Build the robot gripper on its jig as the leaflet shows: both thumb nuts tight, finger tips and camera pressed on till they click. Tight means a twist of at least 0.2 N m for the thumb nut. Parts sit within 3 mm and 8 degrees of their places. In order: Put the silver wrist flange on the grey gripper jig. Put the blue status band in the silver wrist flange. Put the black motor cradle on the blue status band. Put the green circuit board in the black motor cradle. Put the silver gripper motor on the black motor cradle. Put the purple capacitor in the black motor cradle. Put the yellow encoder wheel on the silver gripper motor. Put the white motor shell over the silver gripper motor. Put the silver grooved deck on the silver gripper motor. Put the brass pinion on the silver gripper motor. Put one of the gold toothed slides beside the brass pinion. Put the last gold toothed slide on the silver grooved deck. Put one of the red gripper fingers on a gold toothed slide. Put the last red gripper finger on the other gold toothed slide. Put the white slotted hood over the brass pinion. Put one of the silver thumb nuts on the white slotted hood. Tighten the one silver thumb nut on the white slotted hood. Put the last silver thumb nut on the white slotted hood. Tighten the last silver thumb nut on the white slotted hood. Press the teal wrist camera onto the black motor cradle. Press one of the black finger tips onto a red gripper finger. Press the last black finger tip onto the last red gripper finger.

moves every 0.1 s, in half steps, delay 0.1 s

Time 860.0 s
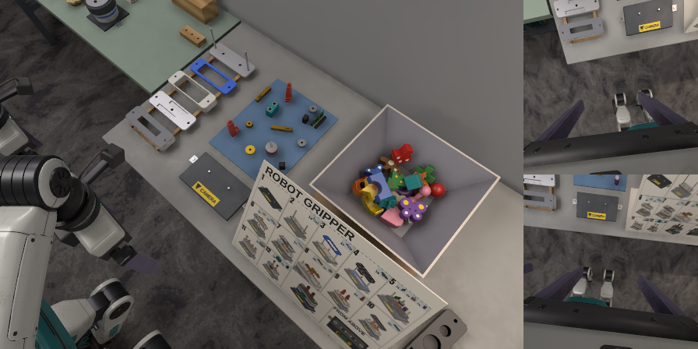C565 R428652289500600500571500429128e424601216 L370665337500600500571500430128e296612340

hold
R500496500 L500496500
R500486500e500486500 L500486500e500486500
R500474500e500472500 L500474500e500472500
R500462500e500462500 L500462500e500462500
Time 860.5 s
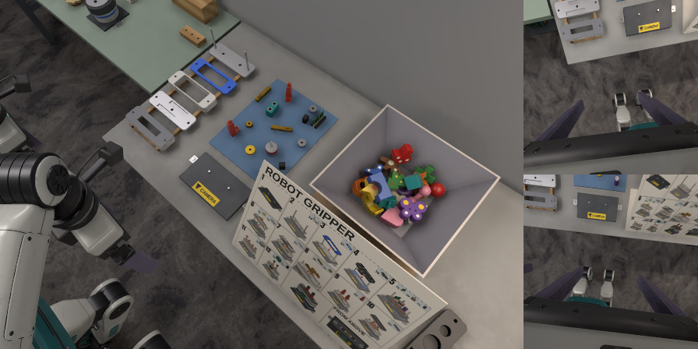C565 R428649289500600500571500429128e424598216 L370661337500600500571500430128e296608340

R500454500e498460501 L500454500e502458499
R500450500e499458503 L500450500e502458499
R500454500e499458503 L500452500e502458499
R500458500e500460500 L500458500e500458500
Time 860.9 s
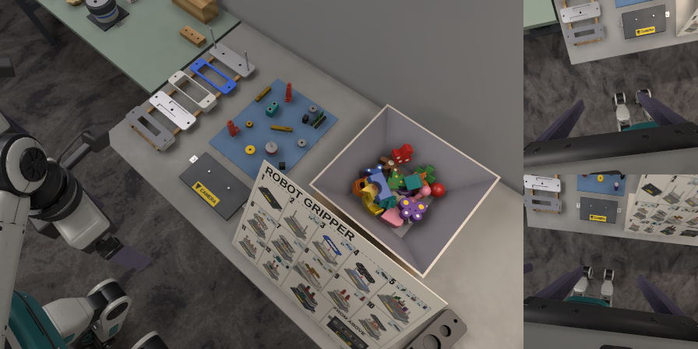C565 R428638289500600500571500430128e423588216 L370651337500600500571500430128e296599340

R500460500e500460500 L500462500e500460500
R500460500e500460500 L500462500e500460500
R500460500e500460500 L500460500e500460500
R500462500e500460500 L500460500e500460500
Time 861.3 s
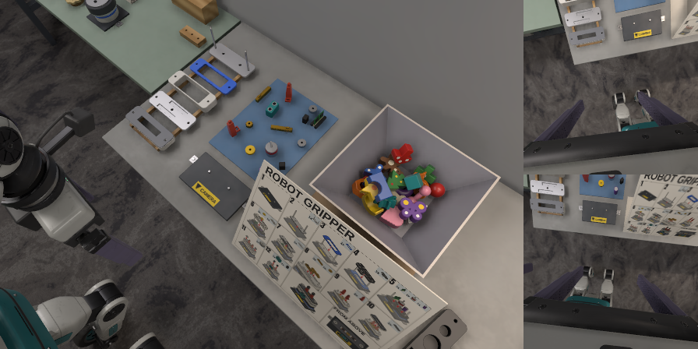C565 R428629289500600500571500430128e423579217 L370642337500600500571500430128e296590340

R500462500e500460500 L500462500e500460500
R500462500e500460500 L500462500e500460500
R500460500e500460500 L500462500e500460500
R500462500e500460500 L500462500e500460500
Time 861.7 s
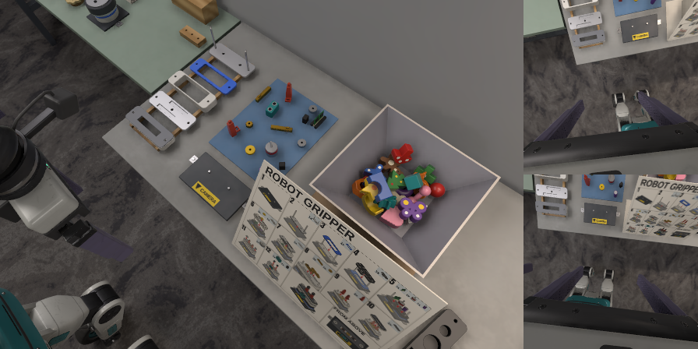C565 R428620289500600500571500429128e423570217 L370633337500600500571500430128e296581339

R500464500e502460499 L500464500e499462503
R500474500e503462496 L500472500e497464504
R500486500e503476496 L500486500e496478502
hold
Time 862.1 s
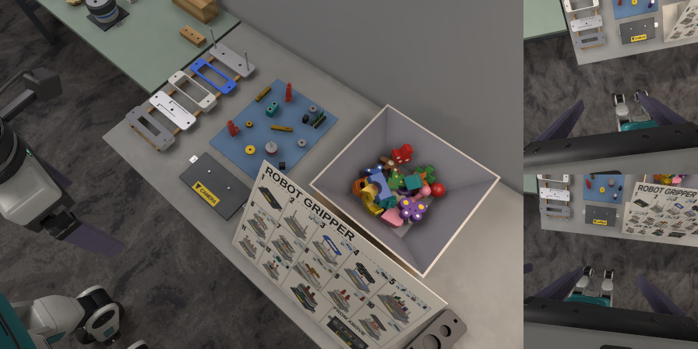C565 R428615289500600500571500429128e424564216 L370627337500600500571500430128e296575340

hold
hold
hold
hold
R500500500 B500500494
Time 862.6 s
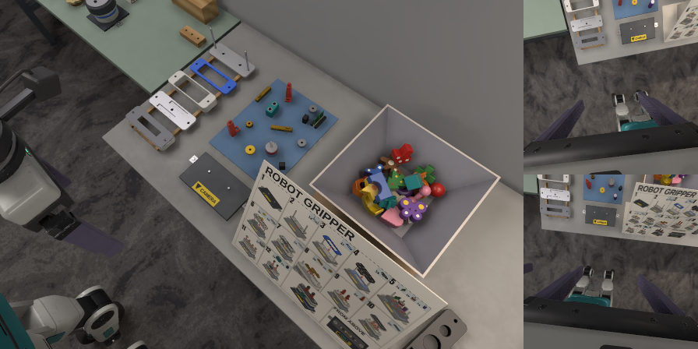C565 R428615289500600500571500429128e424563216 L370627337500600500571500430128e296574340

L500500500 B500500479
L502500499 B500500462
B500500450
R502500496 B500500447
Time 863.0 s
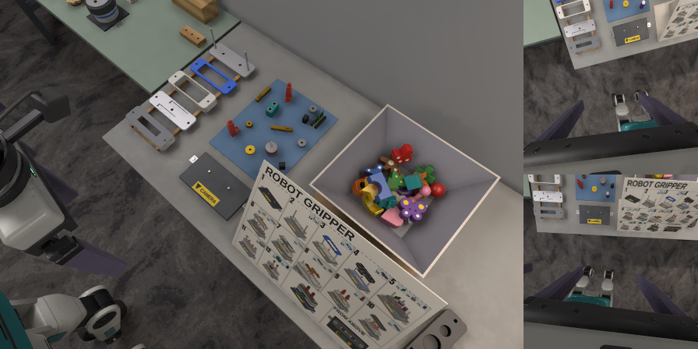C565 R433615279500600500563500423128e421563207 L380627333500600500563500423128e307574343

B500500454
B500500469
B501500487
R498500504 L497500503 B506500499
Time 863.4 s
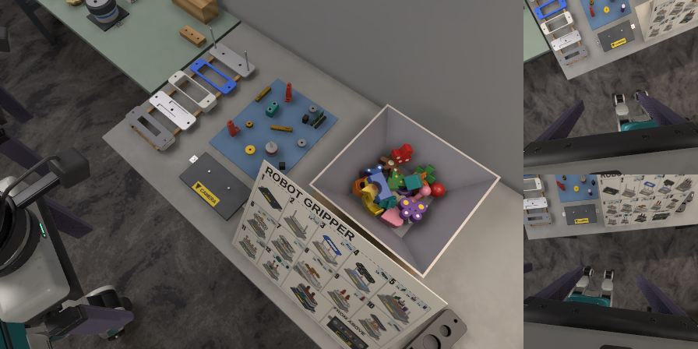C565 R438615269500600500555500417128e419563198 L390627327500600500555500417128e319574345

B516500502
B527500501
B538500501
B546500501
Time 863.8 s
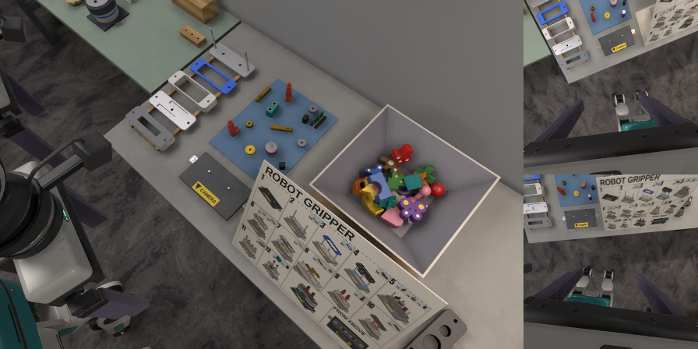C565 R444615274500600500556500417128e424563202 L396627333500600500556500417128e323574349

B553500500
R501500502 B559500500
B563500500
B565500501
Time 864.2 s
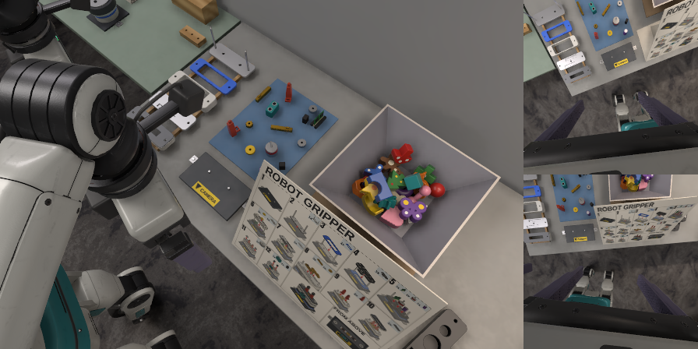C565 R468615290500600500556500417128e449563219 L420627348500600500556500417128e348574366

B566500501
B564500501
B561500500
B556500500
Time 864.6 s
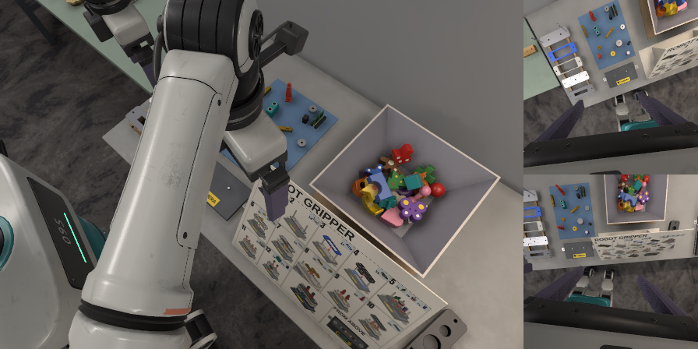C565 R492615306500600500556500417128e473563235 L443627365500600500556500417128e371574382

B549500501
B541500501
B532500500
B522500500
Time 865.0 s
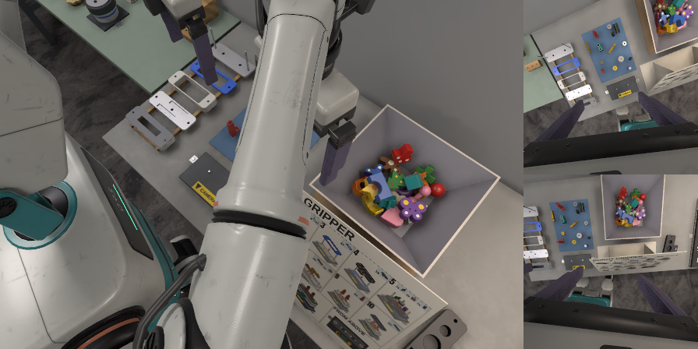C565 R506615317500600500556500417128e486563244 L458627375500600500556500417128e384574390

B512500500
hold
hold
hold
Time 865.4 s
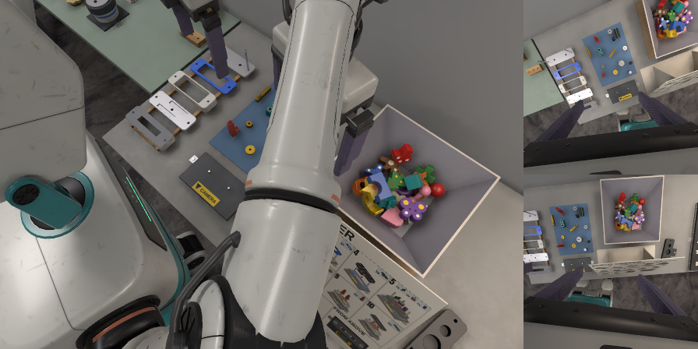C565 R509615319500600500556500417128e491563248 L461627377500600500556500417128e389574394

hold
hold
hold
hold
L500512513500492500460
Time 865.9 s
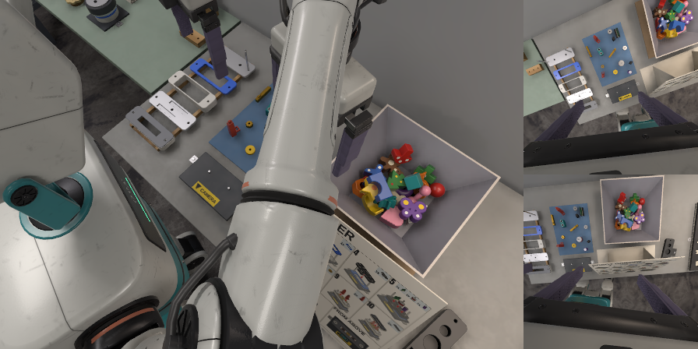C565 R509615319500600500556500417128e491563248 L461627377500600500556500417128e389574394

L500528528500482500460
L501546548500472500460
L498558564500462500460
L500566572500458500476
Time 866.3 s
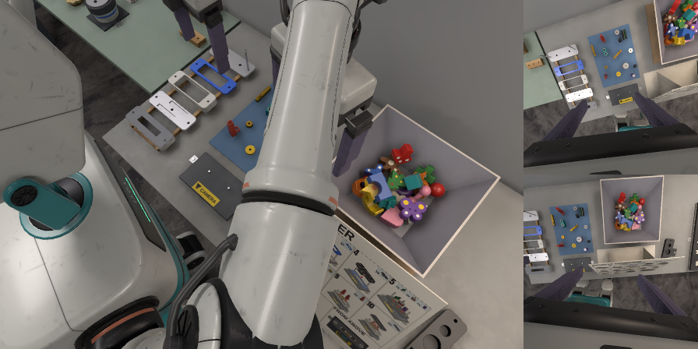C565 R510615319500600500556500417128e491563248 L461635385500600500569500428090e387578398

L499570575500456500500
L499572578500454500500e491544533
L499572578502452499500e493556536
L501572577502454499500e496562537
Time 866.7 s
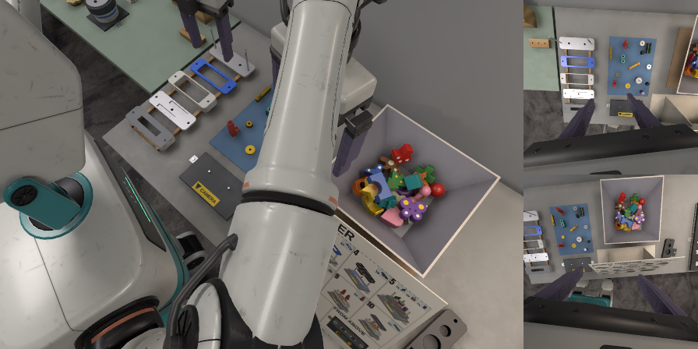C565 R510615319500600500556500417128e491563248 L461650402500600499590500456077e386588405

L499572575502454499500e498554530
L498572577500454500500e501540520
L498570577501454502500e504548520
L501570577503454500500
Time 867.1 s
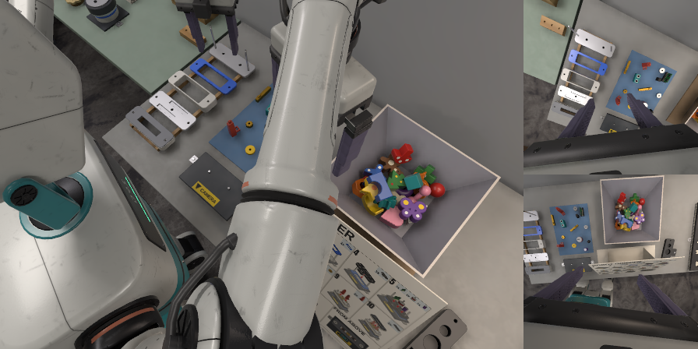C565 R509615319500600500556500417128e491563248 L460667419500600499600500490077e386600411

L501572577502454499500
L501572577502454499500
L501572577502454499500e519542510
L501572577502454499500e523546510
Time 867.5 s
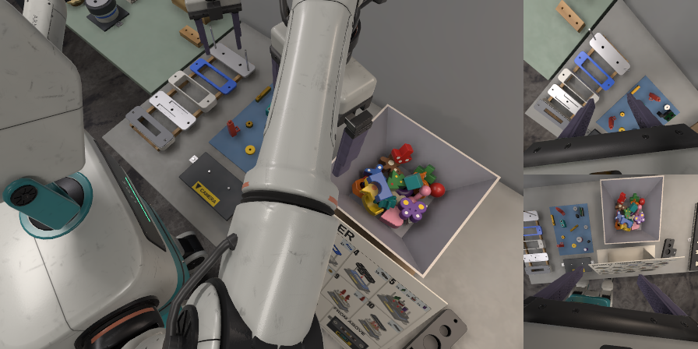C565 R509615319500600500556500417128e491563248 L460683436500600499597501526077e390608413

L499572575502454499500
L501570577502454499500
L502570576503456500500
L502570566503462500500
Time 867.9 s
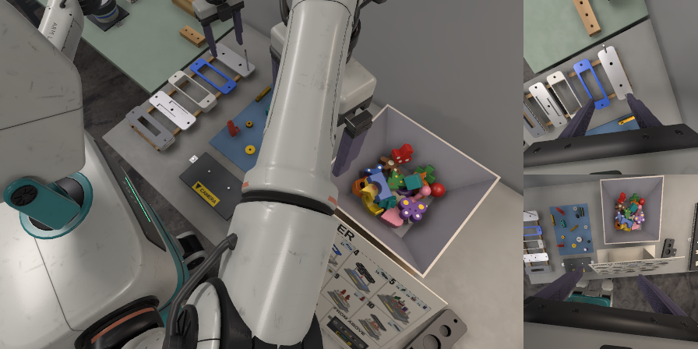C565 R509615319500600500556500417128e491563248 L459699453499600499581501558077e399618414

L503568552502468499500
L504552530502482499500
L504536512
L504518502502500499500
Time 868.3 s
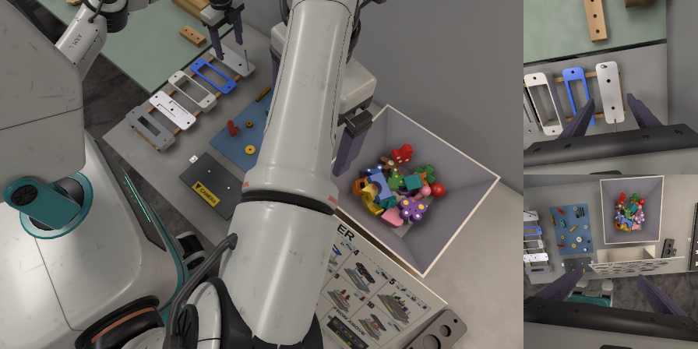C565 R510615319500600500556500417128e491563248 L459711462499600499568501573077e406626413

hold
L502500499
hold
L500500500
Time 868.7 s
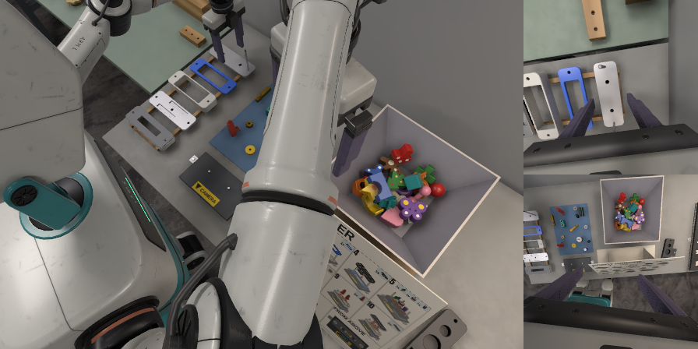C565 R510615319500600500556500417128e491563248 L459714462500600500568501573077e406628413

hold
hold
L499518498
L496536498502500499500
L496538498
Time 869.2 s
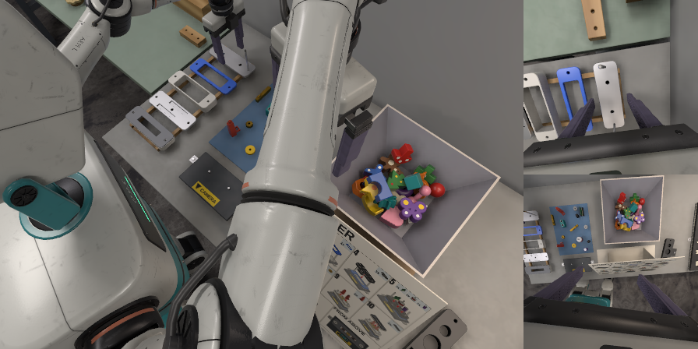C565 R510615319500600500556500417128e491563248 L459716462500600500568500573077e406628413

L498530501
L500516500
L502506499
hold
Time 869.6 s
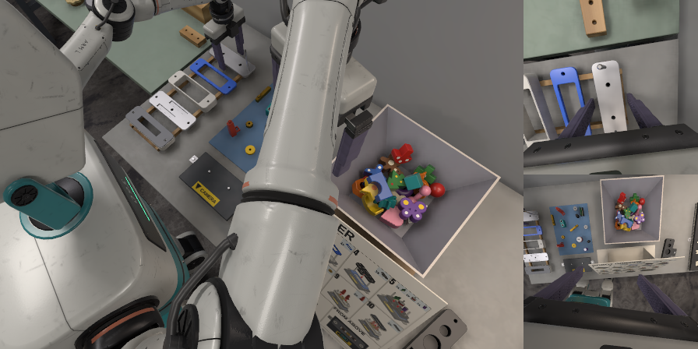C565 R509615319500600500556500417128e491563248 L458722462500600500568500573077e406632413

L500500500500500500460
L500500500500500500460
L500500500500500500460
hold
L500498500500500500460
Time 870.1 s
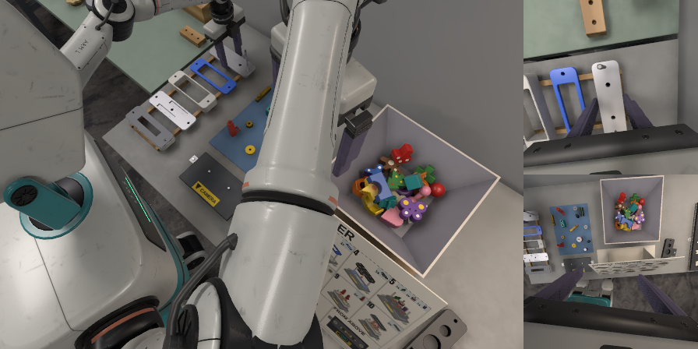C565 R510615319500600500556500417128e491563248 L458722462500600500568500573058e406632413

L500498500500500500490
L500498500500500500490
L500498500500498500490
hold
hold
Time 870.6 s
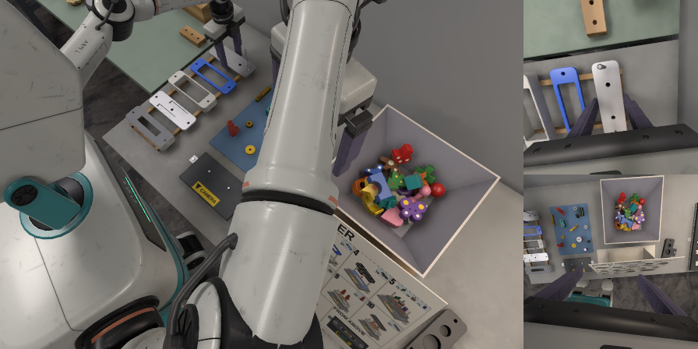C565 R510615319500600500556500417128e491563248 L458722462500600500568500574058e406632413

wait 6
L500478497
L499460493
L496448467
L494446438e443444513
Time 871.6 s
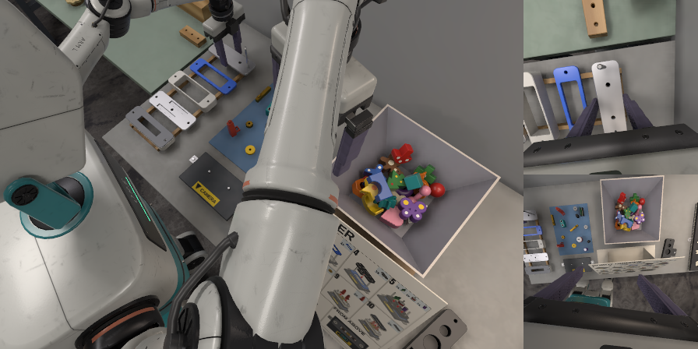C565 R510615319500600500556500417128e491563248 L458716460500600501568499574058e401626414

L493448418e439454511
L494450410497500500500e444468507
L494452407
L492452408
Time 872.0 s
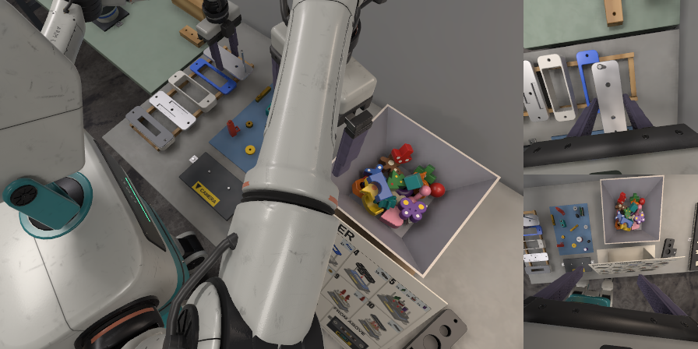C565 R510615319500600500556500417128e491563248 L457705442501600501568499574058e388617415

L492452408
L494454407
L493460405
L493468405
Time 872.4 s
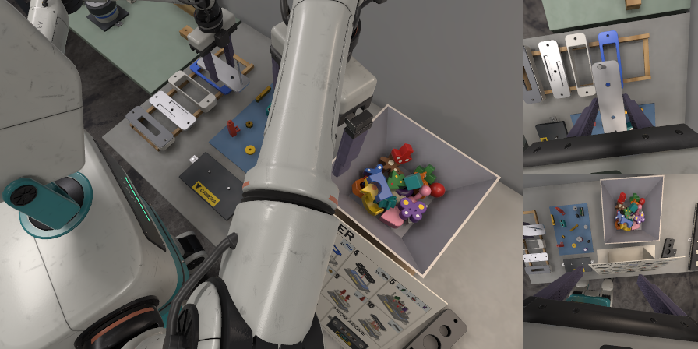C565 R510615319500600500556500417128e491563248 L456695422501600501568499574058e382613415

L495480411498502501500
L496490419e505484496
L496498426e510486497
L496506431e512492498
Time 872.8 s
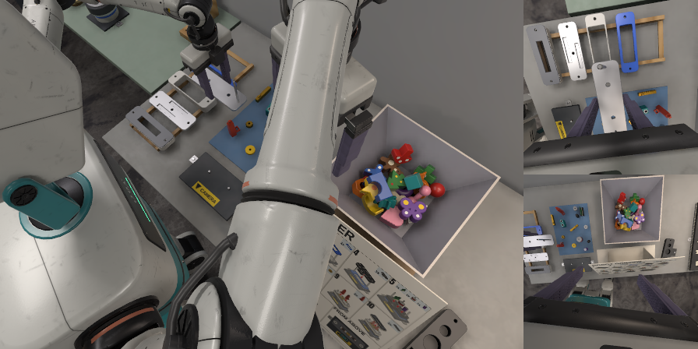C565 R510615319500600500556500417128e491563248 L455692405500600501568499573058e382610414

L495512437e514496499
L495516437e519498498
L495520437e522498498
L495522440
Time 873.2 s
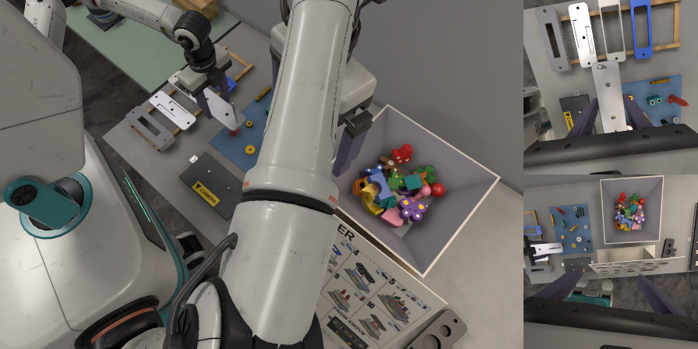C565 R510615319500600500556500417128e491563248 L455695389500600501568499573058e387609414

L498524440
L496524438
L495524440
L495524440
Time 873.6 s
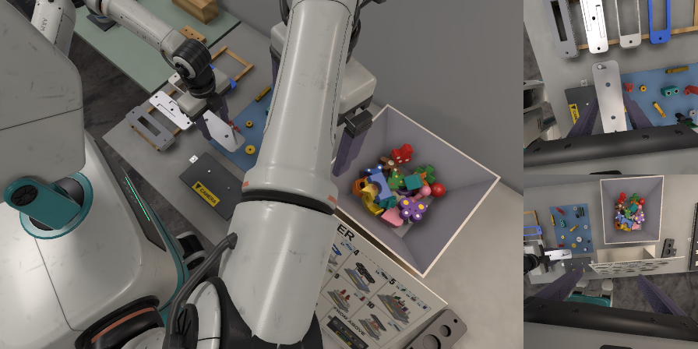C565 R510615319500600500556500417128e491563248 L454701376500600501568499573058e395609413

L496524441
L496526441
L496526438e551504487
L495526440e555502481
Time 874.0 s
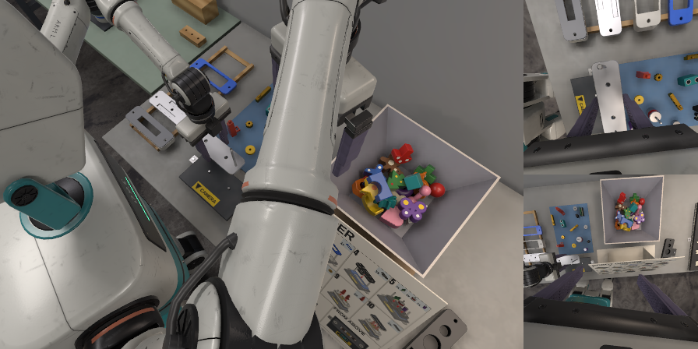C565 R510615319500600500556500417128e491563248 L453707362500600500568500573058e406611411

L497530446
L496536454
L499534473
L500528490
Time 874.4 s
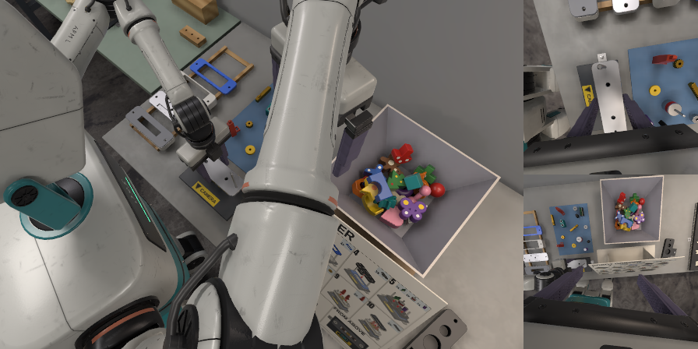C565 R510615319500600500556500417128e491563248 L452714351500600500568500573058e416614407

L499516498
L500506500
hold
L500500500
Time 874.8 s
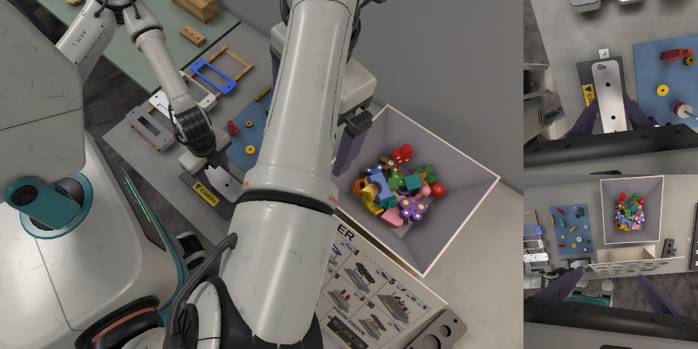C565 R509615319500600500556500417128e491563248 L453718351500600500568500573058e417616407

hold
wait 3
L500500500
hold
hold
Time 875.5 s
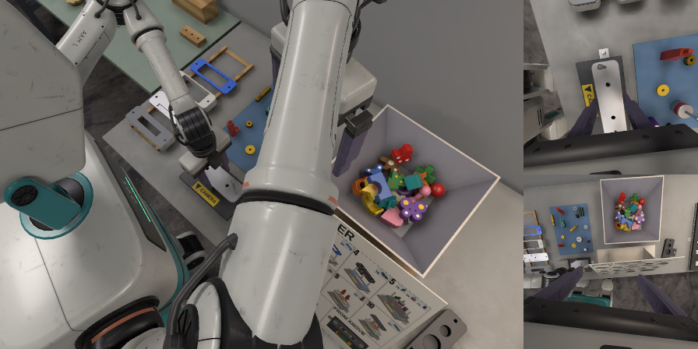C565 R510615319500600500556500417128e491563248 L453718351500600500568500573058e417616407

hold
L501506502
L503514500
L502514499498500501500
L500512500
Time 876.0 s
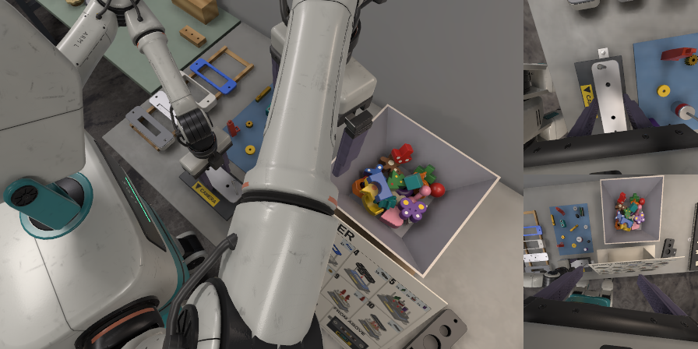C565 R510615319500600500556500417128e491563248 L453720351500600500568500573058e418618407

L500510500
L500510500
hold
hold
